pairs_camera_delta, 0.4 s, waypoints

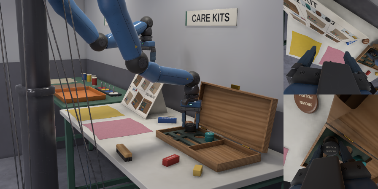R 236 146 1625, 0 98 20, 95 6 -30, 55. L 27 -185 1948, 0 98 20, 67 15 -73, 94. Base. Camera 525, 0 -98 -20

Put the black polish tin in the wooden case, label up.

R: position x=+0 y=+6 z=+1 grip=-2 | L: position x=+1 y=+0 z=+0 | base forward=+0 left=+0 turn_left=+0.0
